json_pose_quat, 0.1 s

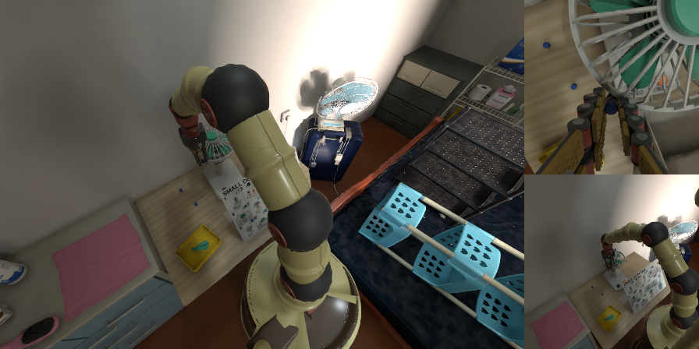R 642 -18 278, 1 0 -100, -29 -96 0, 14. Base. Camera 33 145 966, 45 -37 -81, -64 -77 0
{"arm": {"position": [0.642, -0.018, 0.278], "rotation": [0.001, -0.989, 0.148, -0.004], "gripper": 0.014}, "base": [0.000, 0.000, 0.000]}

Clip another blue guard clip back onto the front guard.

{"arm": {"position": [0.642, -0.018, 0.277], "rotation": [0.000, -0.989, 0.147, -0.002], "gripper": 0.025}}
